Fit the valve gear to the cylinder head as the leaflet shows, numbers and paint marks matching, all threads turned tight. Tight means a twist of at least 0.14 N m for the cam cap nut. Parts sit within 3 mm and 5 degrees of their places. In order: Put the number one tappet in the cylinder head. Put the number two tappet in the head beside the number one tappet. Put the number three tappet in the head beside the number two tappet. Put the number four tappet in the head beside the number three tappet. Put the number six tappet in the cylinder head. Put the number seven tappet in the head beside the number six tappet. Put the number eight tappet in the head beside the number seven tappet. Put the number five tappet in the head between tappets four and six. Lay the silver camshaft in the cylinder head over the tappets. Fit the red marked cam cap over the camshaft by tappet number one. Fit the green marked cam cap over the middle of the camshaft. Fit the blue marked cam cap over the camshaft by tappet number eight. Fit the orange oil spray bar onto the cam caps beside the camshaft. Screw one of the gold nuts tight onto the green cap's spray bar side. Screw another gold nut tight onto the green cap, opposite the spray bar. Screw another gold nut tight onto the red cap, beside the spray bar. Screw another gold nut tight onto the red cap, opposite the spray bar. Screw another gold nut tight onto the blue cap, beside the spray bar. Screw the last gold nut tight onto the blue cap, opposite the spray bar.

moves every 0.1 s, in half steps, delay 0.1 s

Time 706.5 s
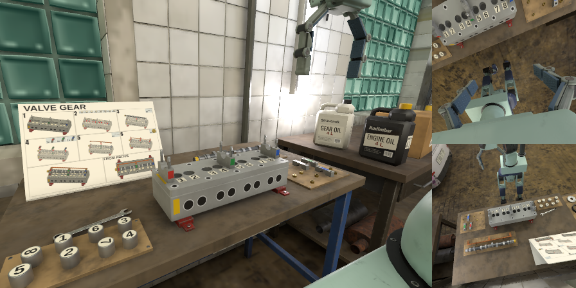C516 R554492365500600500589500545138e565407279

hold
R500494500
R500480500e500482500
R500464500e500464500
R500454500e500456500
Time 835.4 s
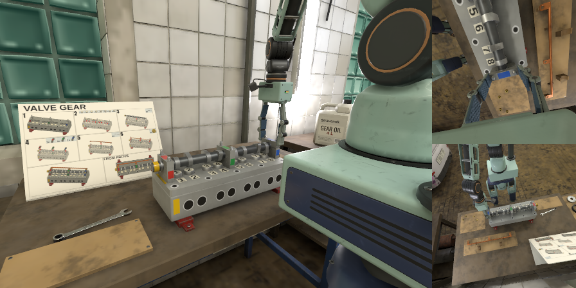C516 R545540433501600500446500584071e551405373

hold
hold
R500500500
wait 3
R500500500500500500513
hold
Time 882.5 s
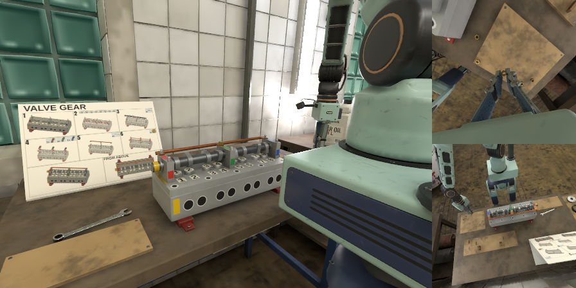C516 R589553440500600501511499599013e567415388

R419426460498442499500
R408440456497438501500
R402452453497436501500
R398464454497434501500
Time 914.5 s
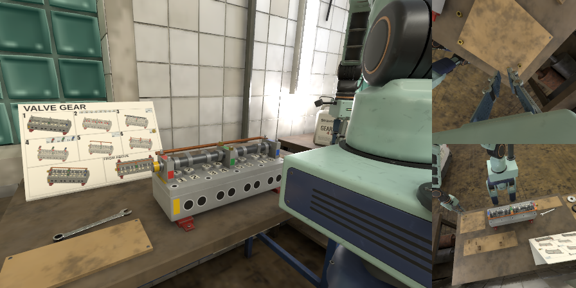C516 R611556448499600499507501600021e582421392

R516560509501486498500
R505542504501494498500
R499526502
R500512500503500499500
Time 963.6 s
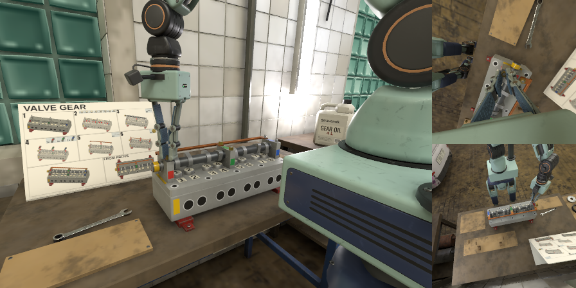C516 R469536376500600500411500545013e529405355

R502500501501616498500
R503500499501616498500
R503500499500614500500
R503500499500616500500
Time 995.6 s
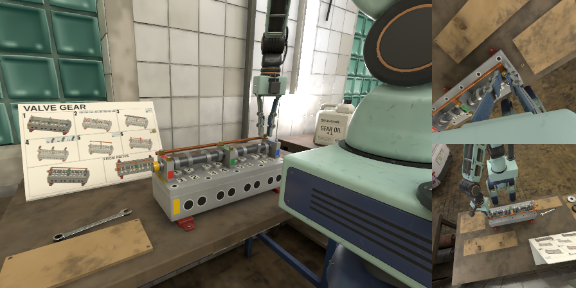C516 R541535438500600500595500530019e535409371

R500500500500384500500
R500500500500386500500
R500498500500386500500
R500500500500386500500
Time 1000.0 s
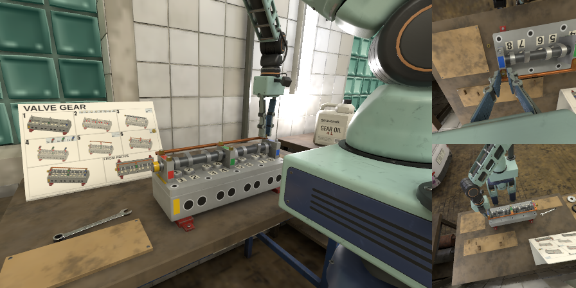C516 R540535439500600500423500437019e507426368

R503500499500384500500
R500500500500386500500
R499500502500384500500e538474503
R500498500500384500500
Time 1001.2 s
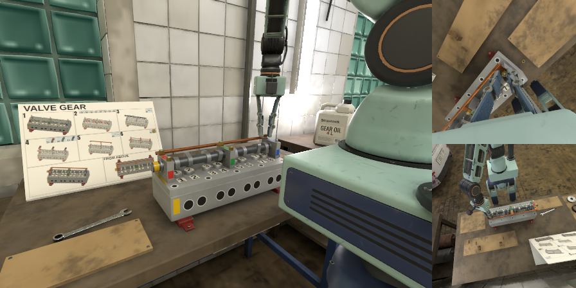C516 R540535439500600500600500508019e533410371

R500500500500384500500e530492506
R500500500500386500500
R500500500500386500500
R500498500500384500500
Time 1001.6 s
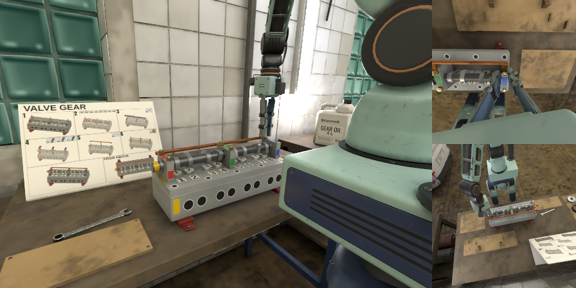C516 R540535438500600500566500575019e540408372

R500500500500384500500
R500500500500384500500
R500500500500384500500e524496505
R500500500500384500500
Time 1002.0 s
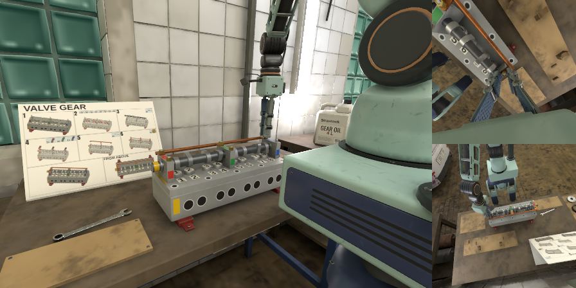C516 R540535438500600500474500597019e547406373

R500500500500384500500
R502500501500394500489
R500500500499434502500
hold
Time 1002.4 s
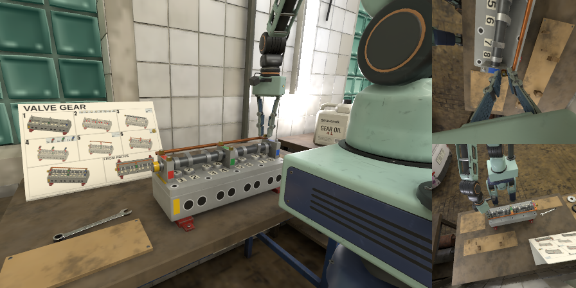C516 R541535439501600500410500544018e553406374

hold
hold
hold
R500500500500508500500
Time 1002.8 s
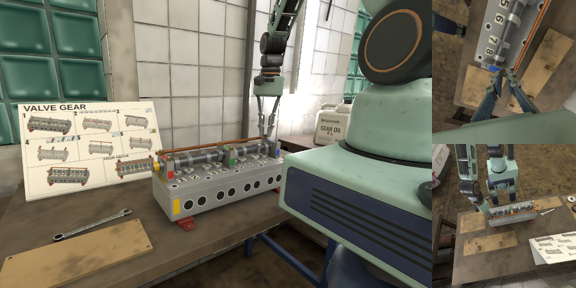C516 R541535438500600500406500535013e554406375

R500500500500548500500
R500500500500592500500
R498500499500612500500
R498500499500614500500e464504492
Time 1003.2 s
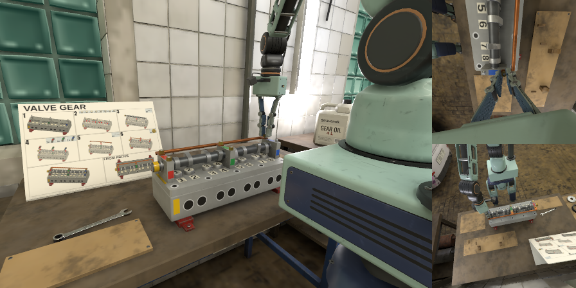C516 R541535439500600500432500573013e552406374

R500500500500616500500
R500500500498616499500
R500500500498616499500
R498500499498616499500
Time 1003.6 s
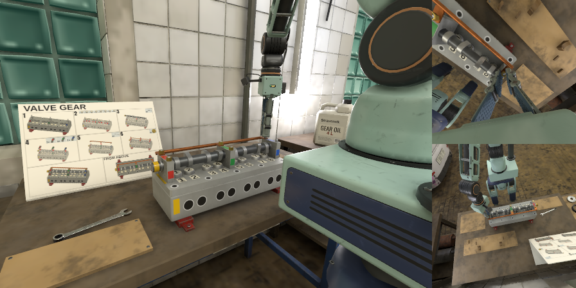C516 R541535439500600500512500599013e545407373

R498500499500616500500
R499500497500616500500e462508493
R499500497498616499500
R499500497498614499500
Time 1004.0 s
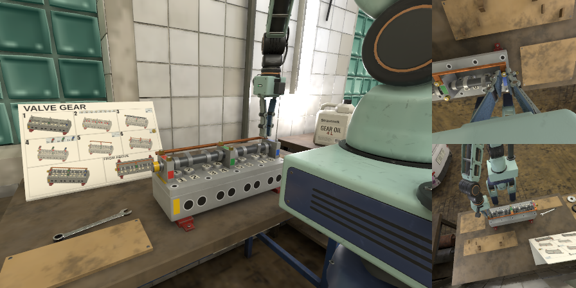C516 R541535439500600500584500554013e538408372

R499500497500614500500
R499500497500616500500
R499500497498616499500e457518495
R497500497497614501500
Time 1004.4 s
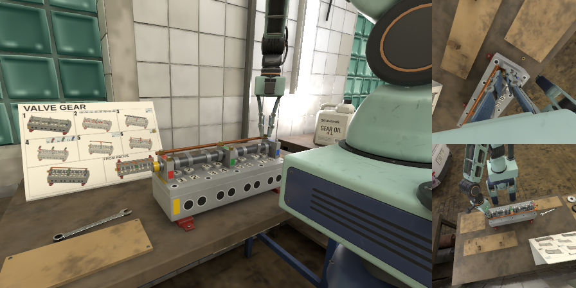C516 R541535439500600500595500470013e531410370

R497502497500616500500
R496502498500616500500
R496502498498614499500e454528496
R496502498497614501500
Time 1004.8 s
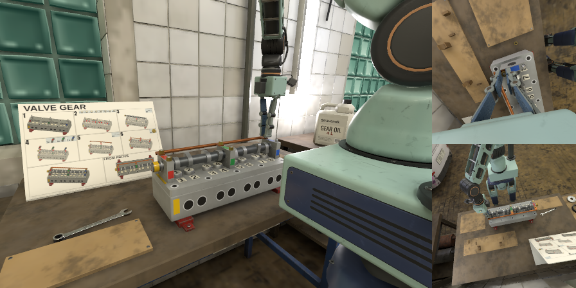C516 R541535439500600500538500408013e522414369

R496502498500614500500
R496502498500614500500e453534494
R496502498500614500500
R496502498498608499510
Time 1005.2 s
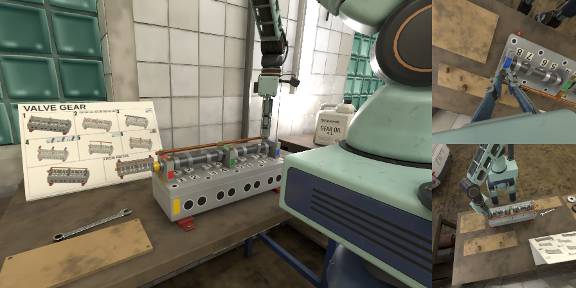C516 R541535439500600500455500411013e512421368

R497502501500568500506
R498502499500524500500
hold
R502500501500492500500
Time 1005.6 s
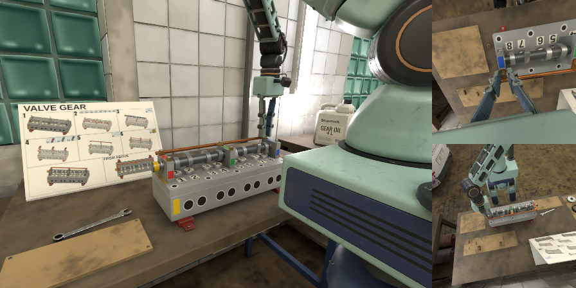C516 R540536438500600500422500437019e507426368

R500500500500450500500
R500500500500408500500e529474503
R503500499500388500500
R500500500500384500500
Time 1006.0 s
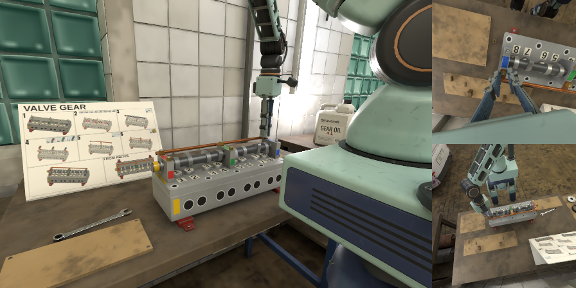C516 R540536439500600500459500409019e510423368

R500498500500382500500
R500498500500384500500e540474503
R500500500502384501500
R500500500502386501500
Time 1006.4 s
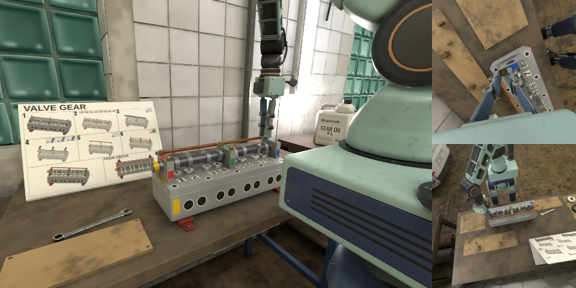C516 R540536438500600500544500410019e519416369

R502498501500386500500
R500498500500384500500
R500500500500386500500e534486505
R500500500500384500500
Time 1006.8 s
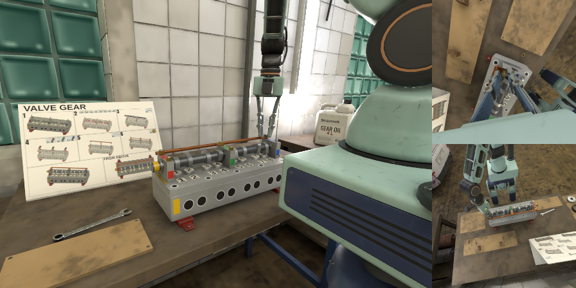C516 R540536439500600500594500465019e529411370

R500500500500384500500
R500500500500386500500
R500500500500384500500
R500500500500386500500
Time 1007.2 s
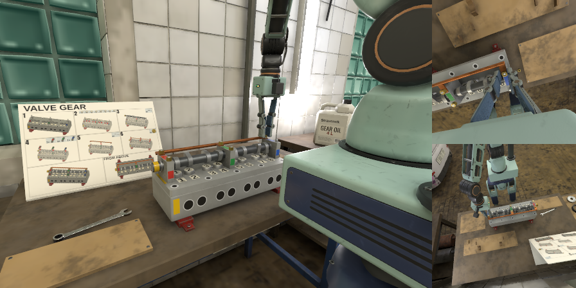C516 R540536438500600500581500559019e537408372

R500500500500386500500e526494504
R500498500500384500500
R500500500500384500500
R500500500500386500500
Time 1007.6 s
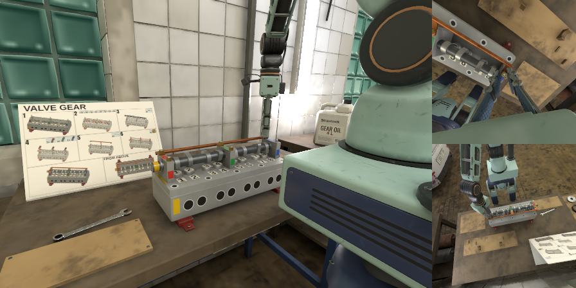C516 R540536439500600500507500600019e544407373

R500500500500384500500
R500500500500384500500
R500500500499386502500e524498504
R500500500499394502489
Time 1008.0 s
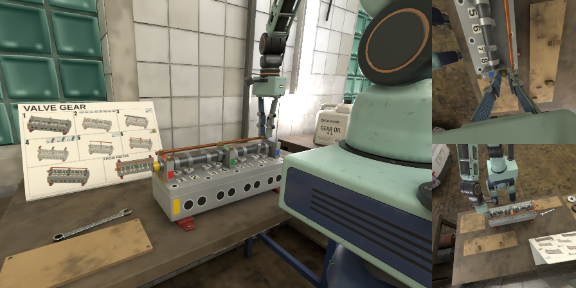C516 R540536439500600500428500569019e550406374

R500500500500432500500
hold
hold
hold
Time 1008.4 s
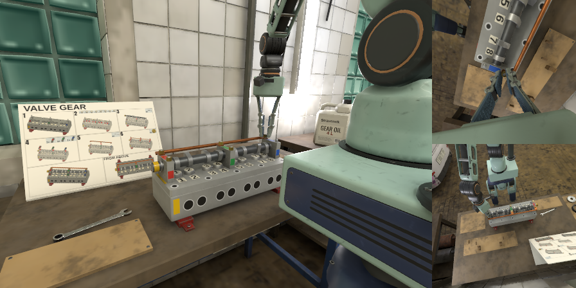C516 R541536438500600500406501535013e553406375

hold
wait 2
R500500500500548500500
R500500500500596500500
R500500500500614500500
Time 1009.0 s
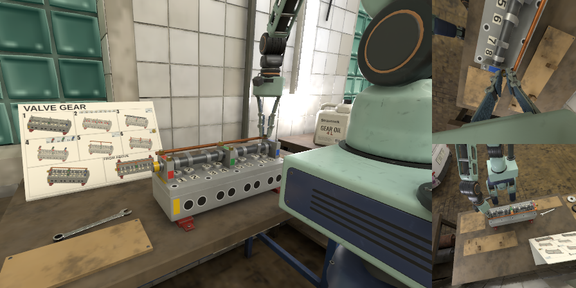C516 R541536438500600500408500539013e553406375

R500500500500616500500
R500500500500616500500
R500500500500616500500e464504492
R500500500500614500500
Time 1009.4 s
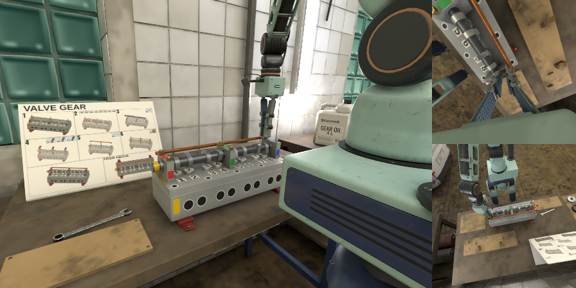C516 R541536439500600500480500598013e547407373

R500500500498614499500
R501500498498616499500
R499500497498616499500
R499500497500616500500
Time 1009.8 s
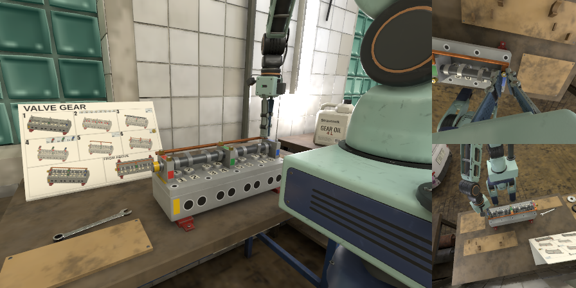C516 R541536439500600500562500578013e540408372

R499500497498616499500e459512494
R499500497498614499500
R499500497498616499500
R499500497500616500500
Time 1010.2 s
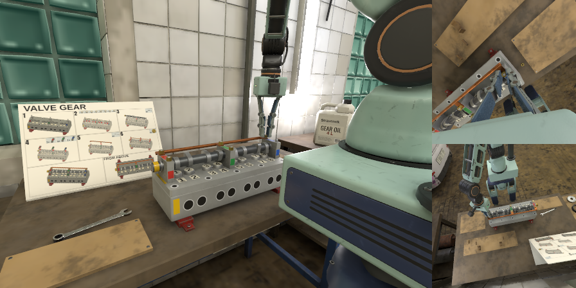C516 R541536439500600500600500503013e532410371

R497500497498614499500e457518493
R497500497498616499500
R497500497498614499500
R496500498500614500500e453526494
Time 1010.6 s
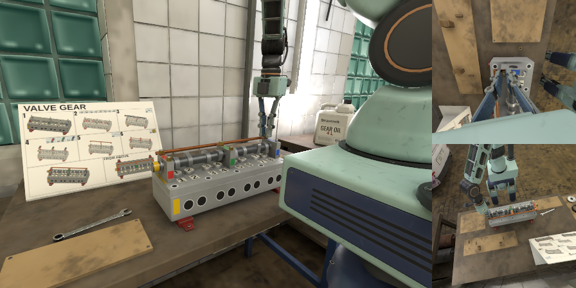C516 R541536439500600500566500425013e524414370

R496500498500616500500
R496502498500616500500
R496502498500616500500
R496502498500614500500e456538497
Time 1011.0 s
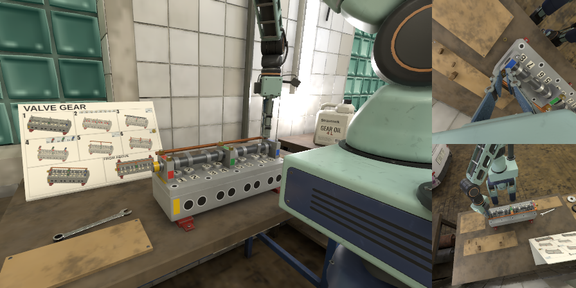C516 R541536439500600500485500401013e514419369

R496500500498606499510
R496500500498566499506
R498502499500524500500
hold
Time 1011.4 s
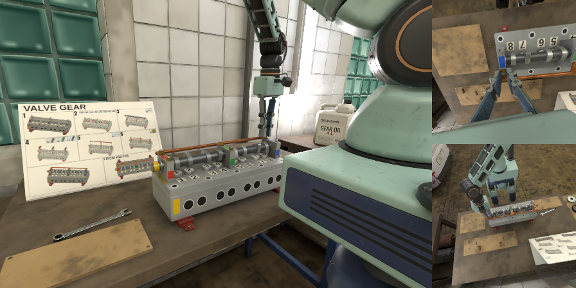C516 R540536439500600500424500435019e507426368

R502500501500492500500
R500500500500450500500
R500500500500408500500
R501500498500388500500e537468504
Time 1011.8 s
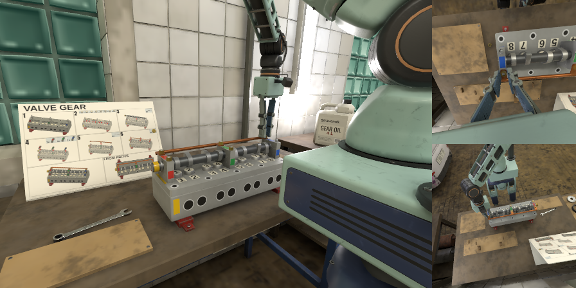C516 R540536439500600500433500425019e508425368

R500500500500384500500
R500500500500384500500
R500498500502386501500
R500498500502386501500e540476503
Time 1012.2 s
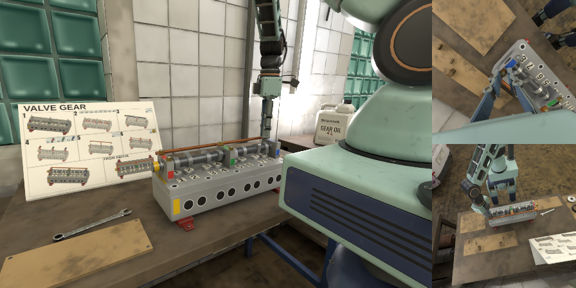C516 R540536438500600500513500401019e517417369

R500500500500384500500
R500500500500384500500
R502498501500384500500
R500498500500384500500
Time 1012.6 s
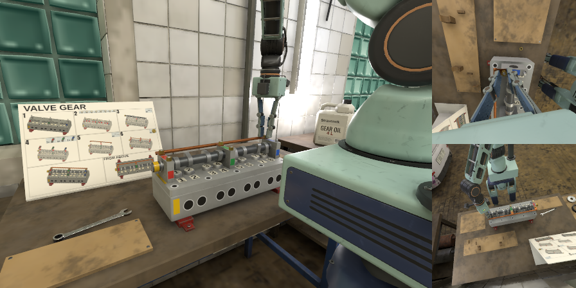C516 R540536439500600500584500446019e526412370

R498500499500384500500
R500500500500386500500e533490505
R502500501500384500500
R500500500500384500500
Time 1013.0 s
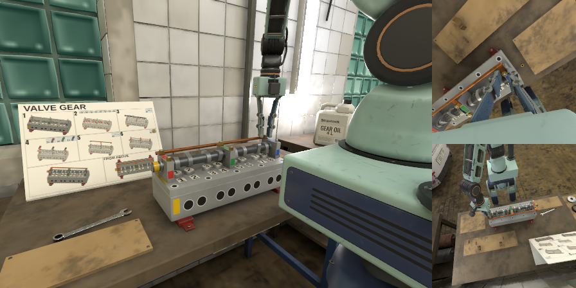C516 R541536439500600500596500529019e535409371

R500500500500384500500
R500500500500384500500
R500498500500384500500
R500500500500386500500e524496504
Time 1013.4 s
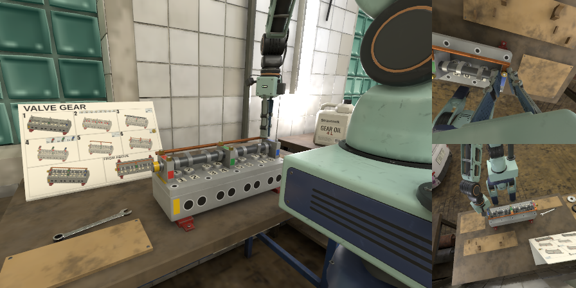C516 R540536439500600500538500593019e542407373

R500500500500386500500
R500500500500384500500
R500500500500384500500
R500500500500384500500
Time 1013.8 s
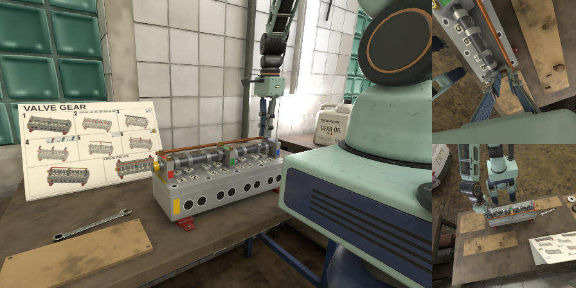C516 R540536439500600500454500589019e548407374

R500500500500392500481
R500500500500434500500
R500500500499478502500
hold
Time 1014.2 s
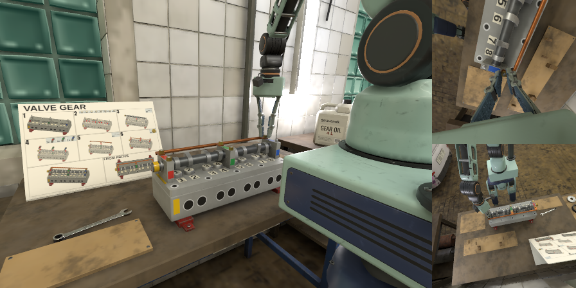C516 R541536439501600500407501536013e554406375

R498500499500508500500
R498500499500546500500
R498500499500586500500e473500493
R498500499500606500500
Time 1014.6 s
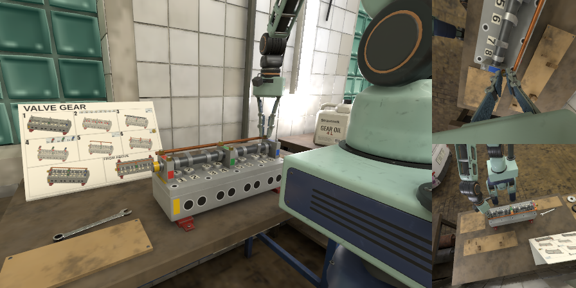C516 R541536439500600500409500541012e553406375

R498500499500608500500
R498500499500608500500
R498500499500610500500
R498500499500610500500
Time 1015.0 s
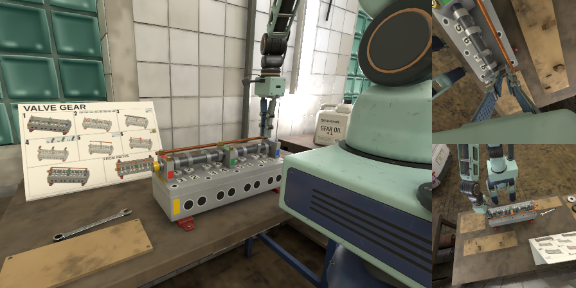C516 R541536439500600500474500596012e547407373

R498500499498608499500
R498500499498608499500e463508496
R498500499500610500500
R498500499500610500500
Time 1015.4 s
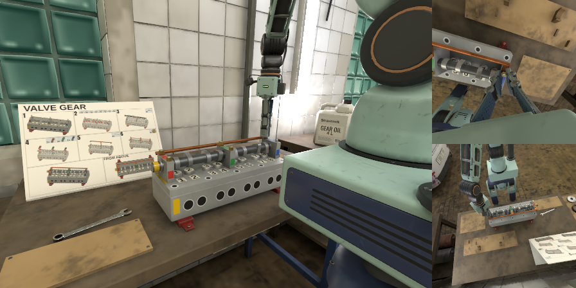C516 R541536439500600500553500585012e541408372

R498500499500608500500
R498500499500608500500
R498500499499608502500e461512495
R498500499499610502500
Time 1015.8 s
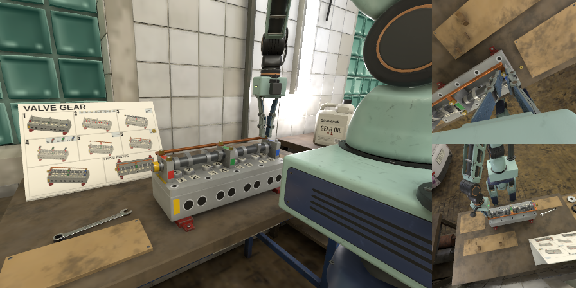C516 R541536439500600500598500519012e534409371

R498500499498610499500
R498502499498608499500
R496502498500606500500
R496502498500598500500
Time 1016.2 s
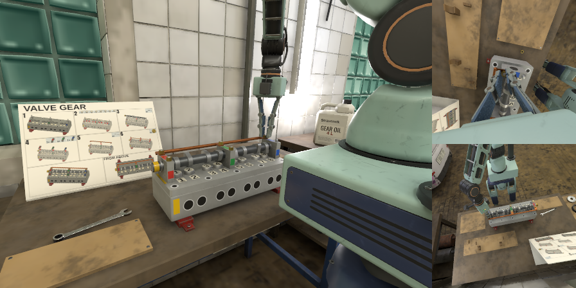C516 R541536439500600500580500441012e526413370

R496500498500586500500e464520494
R496500498500574500500
R496502498500564500500
R498502499500550500500
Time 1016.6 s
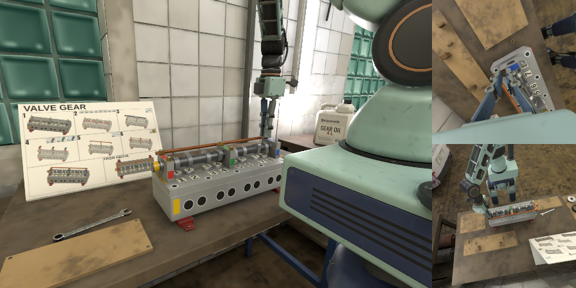C516 R541536439500600500526500404012e518417369

R498500499500540500500
R498500499499530502500
R498500499499522502500
hold
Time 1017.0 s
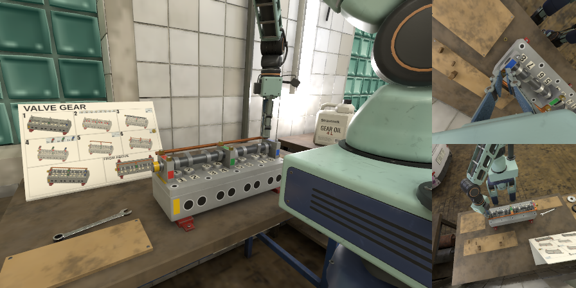C516 R541536439500600500495500400013e515419369

hold
hold
R498502499498502499510
R498502499498500499508
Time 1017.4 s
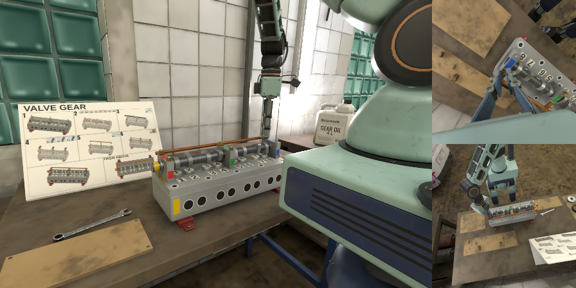C516 R541536439500600500491500400013e515419369

R498502499500500500500
hold
R503488499
R503468499500498500500
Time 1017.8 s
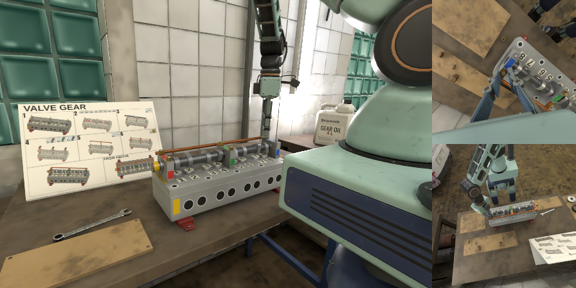C516 R540536439500600500490500400021e515419369

R519464495500480500500
R547478487501452503500
R573496480502432505500e563464504
R587506477505418504500
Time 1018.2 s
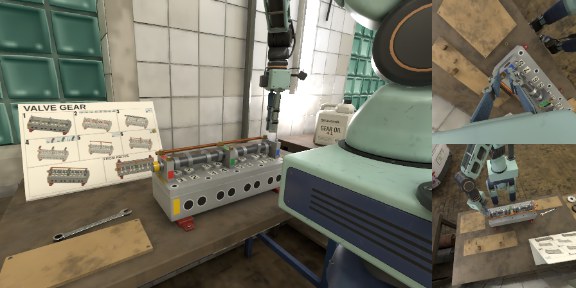C516 R547530437499600501514501401021e520414367

R583516478505410504500
R569528481505408504500
R547546487505408504500
R521566491505408504500
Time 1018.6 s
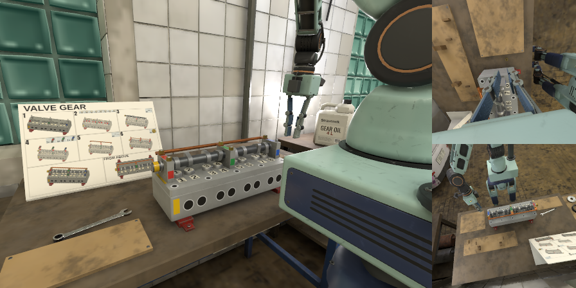C516 R564535432494600502572506430021e537408370

R502582496506408502500
R494588498506410502500
R492590499505424504500e524540562
R490592498503446503500e520546562
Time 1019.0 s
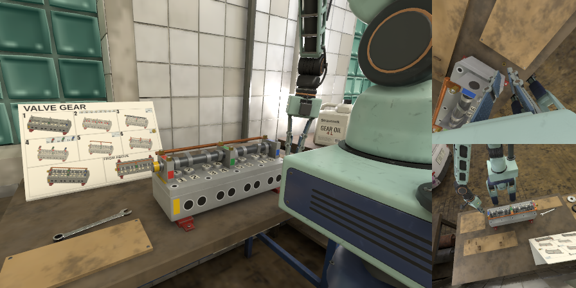C516 R564553431491600500599509491021e546413382

R490580498502470501500
R494558500
R496536500502498501500
R498518499
